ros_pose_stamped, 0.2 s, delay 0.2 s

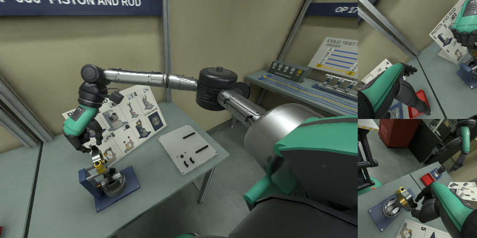R 462 36 236, 0 -1 -100, -39 92 -1, 9, tips 15 30 124, 15 64 125, 6 43 74, -10 40 66, -21 39 59. L 401 270 312, 0 0 -100, -100 0 0, 96, tips 15 12 123, 21 -106 124, 4 -106 125, -13 -107 122, -28 -104 102. Base. Camera 88 -47 583, 63 -42 -65, -54 -84 2
right_pose: {position: {x: 0.4617, y: 0.0358, z: 0.2358}, orientation: {x: 0.197, y: -0.980, z: 0.005, w: 0.001}}
right_gripper: {position: 0.0093}
right_thumb: {thumb_x: 0.0150, thumb_y: 0.0296, thumb_z: 0.1243}
right_index: {index_x: 0.0153, index_y: 0.0645, index_z: 0.1253}
right_middle: {middle_x: 0.0063, middle_y: 0.0434, middle_z: 0.0742}
right_ring: {ring_x: -0.0099, ring_y: 0.0399, ring_z: 0.0657}
right_little: {little_x: -0.0210, little_y: 0.0390, little_z: 0.0592}
left_pose: {position: {x: 0.4014, y: 0.2703, z: 0.3123}, orientation: {x: -0.708, y: 0.707, z: 0.001, w: 0.000}}
left_gripper: {position: 0.0960}
left_thumb: {thumb_x: 0.0151, thumb_y: 0.0120, thumb_z: 0.1231}
left_index: {index_x: 0.0211, index_y: -0.1057, index_z: 0.1242}
left_middle: {middle_x: 0.0040, middle_y: -0.1062, middle_z: 0.1253}
left_ring: {ring_x: -0.0125, ring_y: -0.1069, ring_z: 0.1215}
left_little: {little_x: -0.0281, little_y: -0.1044, little_z: 0.1022}
base: {forward: 0.0000, left: 0.0000, turn_left: 0.000}

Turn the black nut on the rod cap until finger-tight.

right_pose: {position: {x: 0.4610, y: 0.0368, z: 0.2342}, orientation: {x: 0.412, y: -0.911, z: 0.005, w: 0.004}}
right_gripper: {position: 0.0097}
right_thumb: {thumb_x: 0.0143, thumb_y: 0.0301, thumb_z: 0.1243}
right_index: {index_x: 0.0152, index_y: 0.0642, index_z: 0.1252}
right_middle: {middle_x: 0.0066, middle_y: 0.0436, middle_z: 0.0737}
right_ring: {ring_x: -0.0099, ring_y: 0.0400, ring_z: 0.0659}
right_little: {little_x: -0.0210, little_y: 0.0390, little_z: 0.0590}
left_pose: {position: {x: 0.4012, y: 0.2705, z: 0.3123}, orientation: {x: -0.707, y: 0.707, z: 0.000, w: 0.000}}
base: {forward: -0.0001, left: 0.0000, turn_left: 0.000}
